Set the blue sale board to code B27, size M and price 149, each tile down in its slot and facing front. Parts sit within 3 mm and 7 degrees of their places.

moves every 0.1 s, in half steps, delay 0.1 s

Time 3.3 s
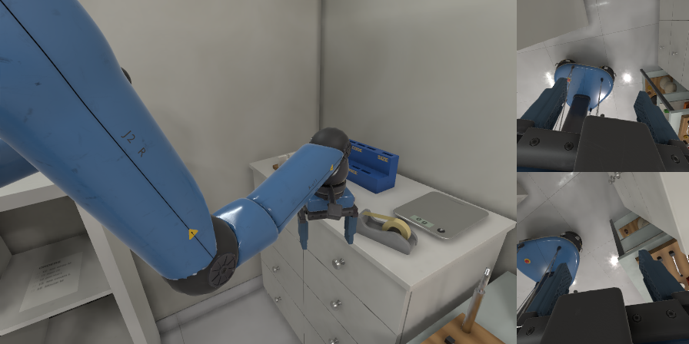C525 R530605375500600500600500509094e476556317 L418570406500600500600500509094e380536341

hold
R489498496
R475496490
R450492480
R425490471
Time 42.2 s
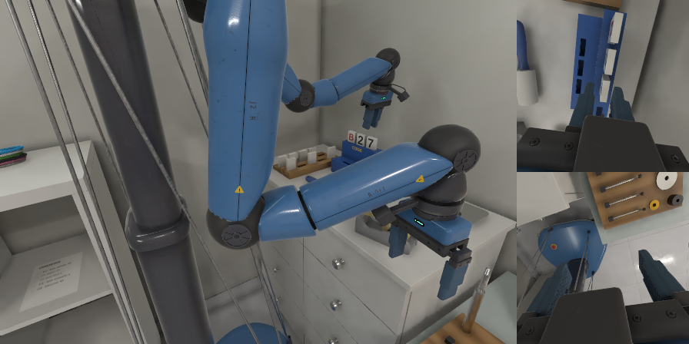C525 R564597342500600500535500406094e486559340 L594574498493598518592499539025e525538462

L429516529494546499500
L420530534494550499500
L414534536493550501500
L410534537494548502500
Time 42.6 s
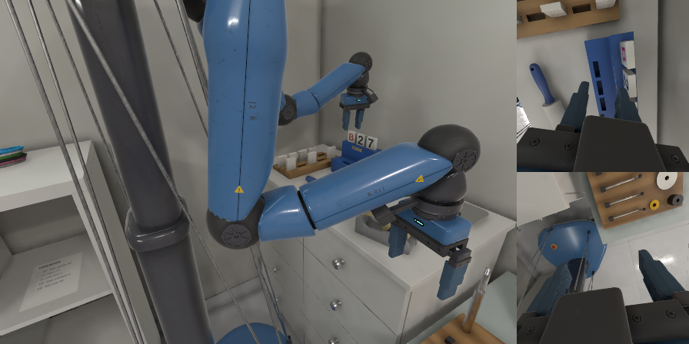C525 R563597343500600500535500406094e486559340 L577579506500599514600499503038e509548463

L408534535494548502500
L410534534494550502500
L411532536494550502500
L410532537495548504500
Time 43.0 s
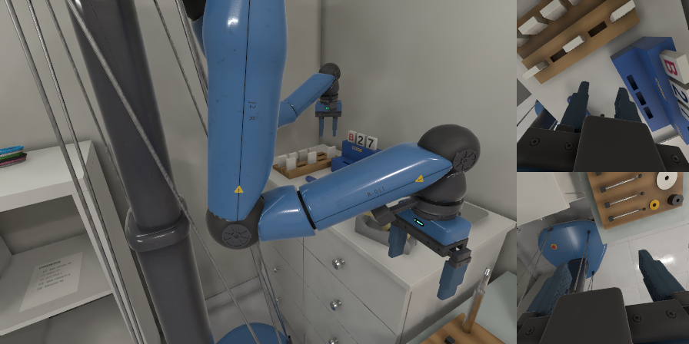C525 R563597343500600500535500406094e486559340 L557587514504600509594499466038e494555463

L410534537495548504500
L410534537494550505500
L410532537496550505500
L419528532496552505500
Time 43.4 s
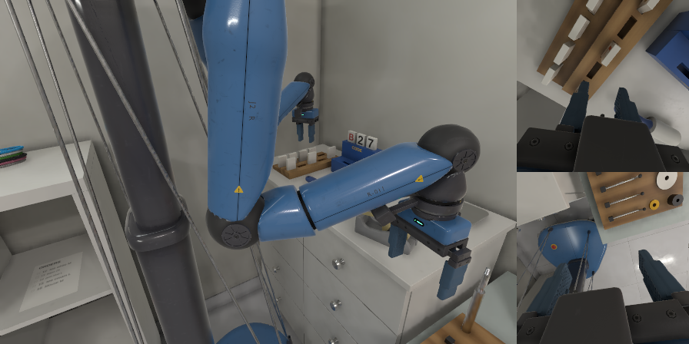C525 R563597343500600500535500406094e486559340 L536594522504600503575499434038e484557462

L436522525495554506500
L451518518498546507500
L459518516499532506500
L461520515500518503500
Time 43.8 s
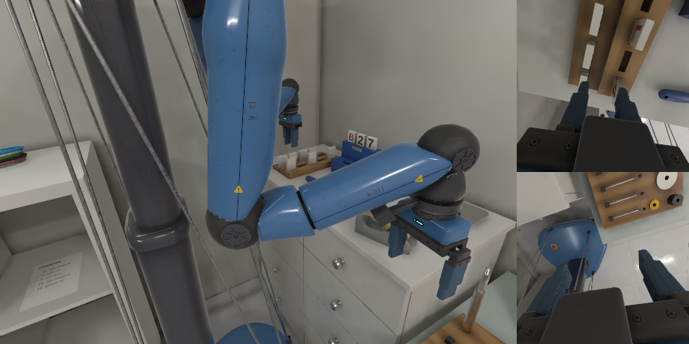C525 R563597343500600500535500406094e486559340 L525598526501600500550500414038e481558462

L459522516
L465526514
L477528510
L488522504
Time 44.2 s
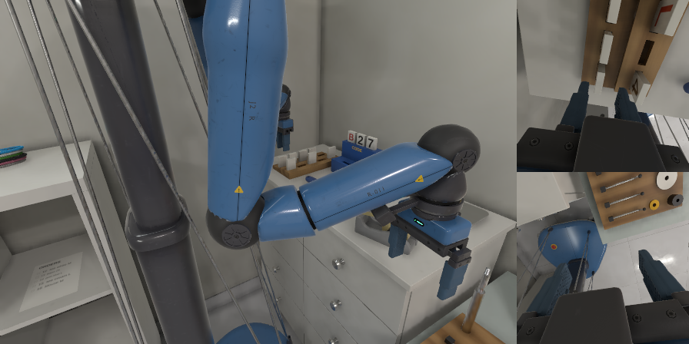C525 R563597343500600500535500406094e486559340 L517605530500600500546499411038e478558461

hold
hold
hold
hold
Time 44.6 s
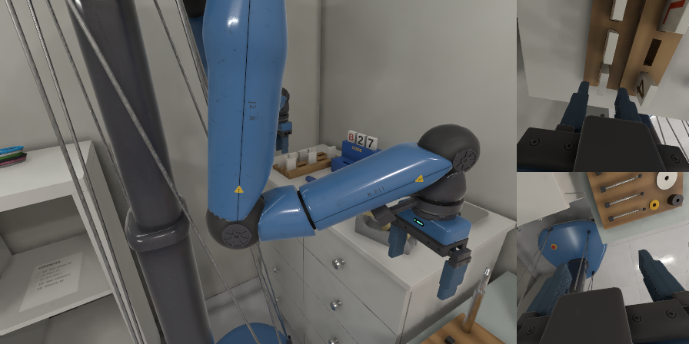C525 R563597343500600500535500406094e486559340 L517606530500600500546500411038e478559461

L500510500
L500522500
L500532500
L500536500
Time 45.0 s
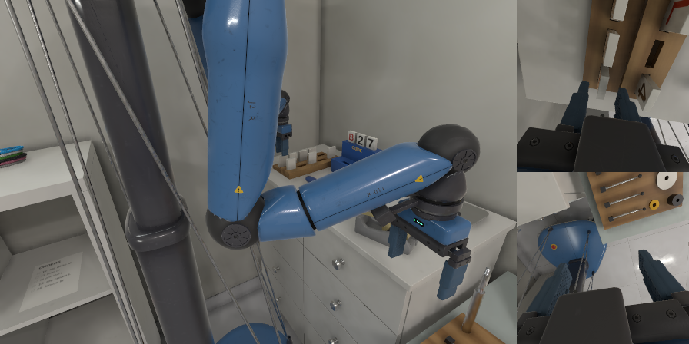C525 R563597343500600500535500406094e486559340 L517609530500600500546500411038e478559461

L500532500
L500524500500500500462
L500514500
hold
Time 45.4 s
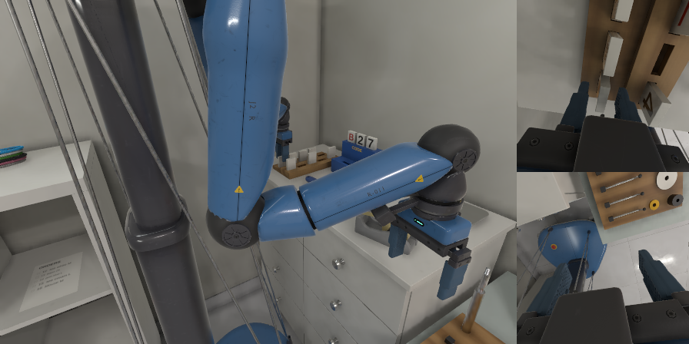C525 R563597343500600500535500406094e486559340 L517616530500600500546500411038e478559460

hold
hold
hold
hold
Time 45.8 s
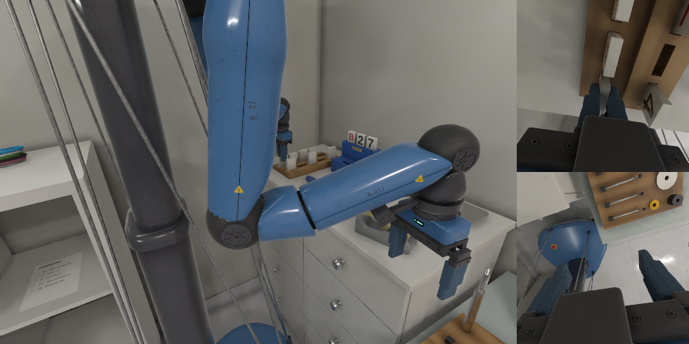C525 R563597343500600500535500406094e486559340 L517616530500600500546500411011e478559460

hold
L500496500
L500482500
L500464500
L503438498
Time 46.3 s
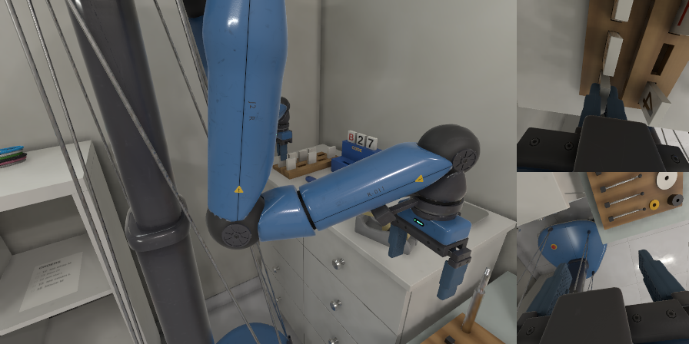C525 R563597343500600500535500406094e486559340 L517613530500600500546500411011e478559460

L512416493
L532414483500500500500
L551426471502496499500
L552452470503478498500
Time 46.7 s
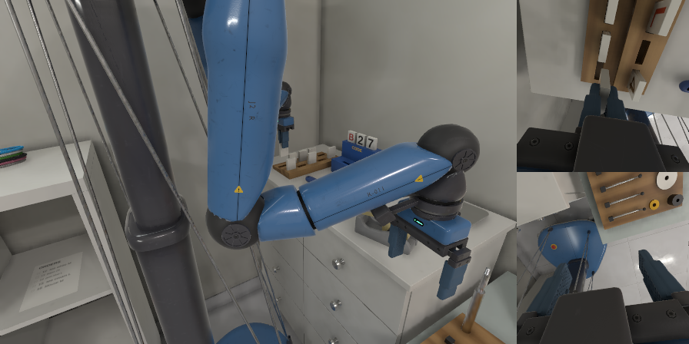C525 R563597343500600500535500406094e486559340 L522596527501600501546500411011e480558462

L551476471502458496500
L562484465501450494500
L577486456501452494500
L586486451501456494500
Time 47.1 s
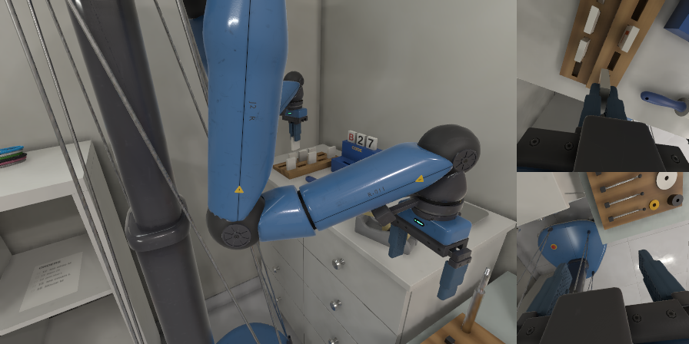C525 R563597343500600500535500406094e486559340 L533591521502600503568501427011e483558461

L589486449499456496500
L589486449496456495500
L591484450496456495500
L591484450496454498500
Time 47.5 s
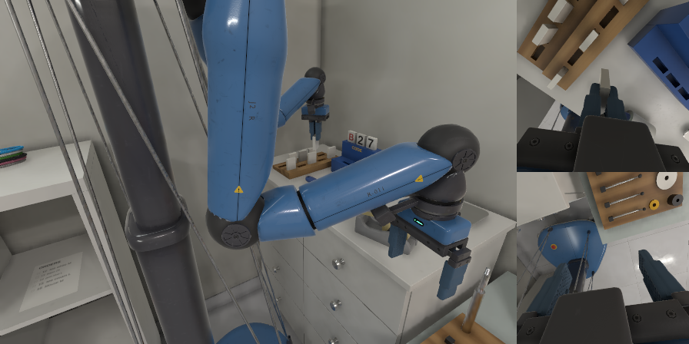C525 R563597343500600500535500406094e486559340 L554587508504600503590498457011e493555461

L591486450494454499500
L590486453496456501500
L592484452495456504500
L592484452495456504500
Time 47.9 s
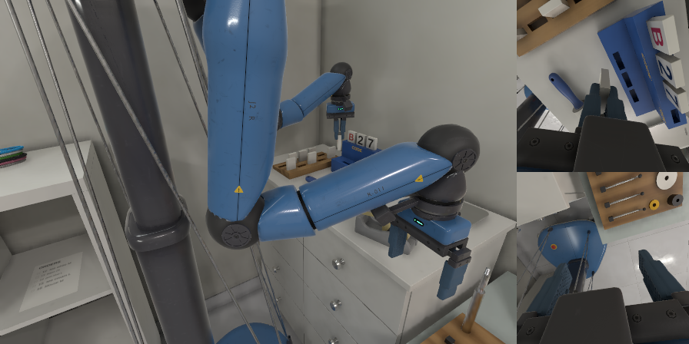C525 R563597343500600500535500406094e486559340 L575584497502600502600498491011e508549462

L592484452498456501500
L591484450500456500500
L585484452499456498500
L562488465499458498500
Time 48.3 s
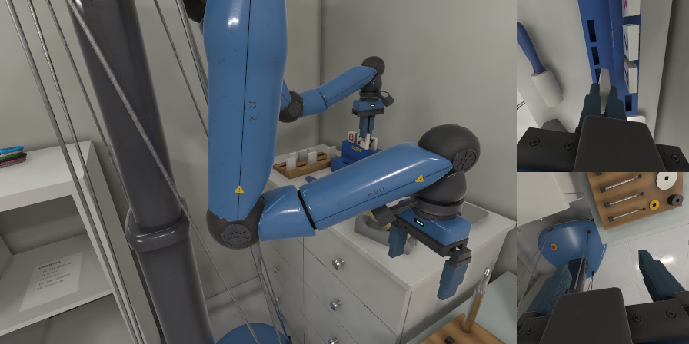C525 R564597343500600500535500406094e486559340 L595581486499600500597501525011e523539460

L540494477500462497500
L532498483500476497500
L532500483
L525510486
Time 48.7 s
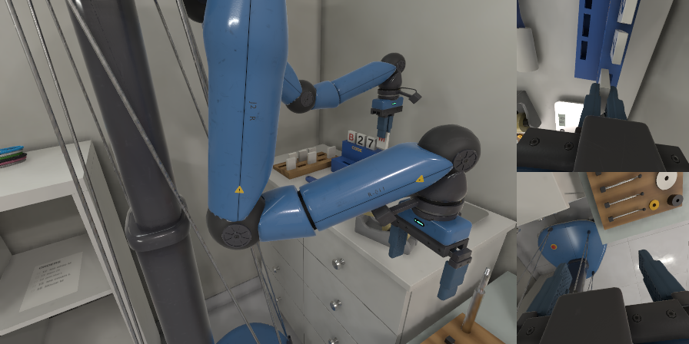C525 R563597343500600500535500406094e486559340 L605580481500600500589500546011e529534459

L514518492
L505514496
hold
hold
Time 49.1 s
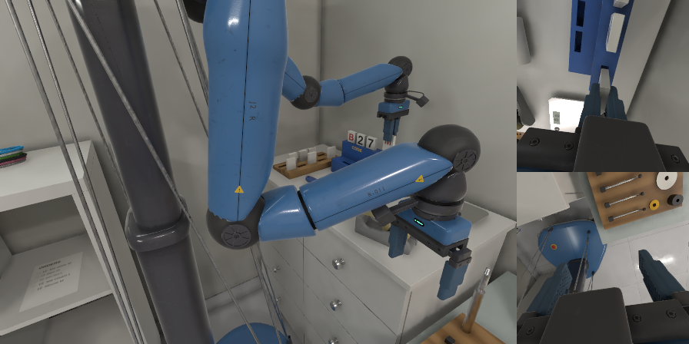C525 R564597343500600500535500406094e486559340 L608583479500600500589500546011e530533458

hold
hold
L500500500
L500504500
